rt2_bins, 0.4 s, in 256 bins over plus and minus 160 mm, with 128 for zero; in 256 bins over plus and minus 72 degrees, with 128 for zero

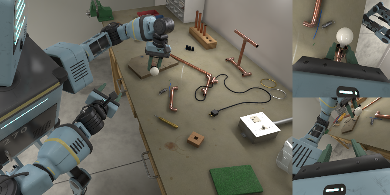R 283 286 156, -40 90 -18, 83 27 -49, 62. L 293 564 113, -12 -24 -96, -73 -64 24, 32. Camera 824 -194 727, -46 60 -65, 81 59 -3

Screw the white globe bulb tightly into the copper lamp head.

0 133 117 133 128 128 128 110 166 188 119 140 123 146 255
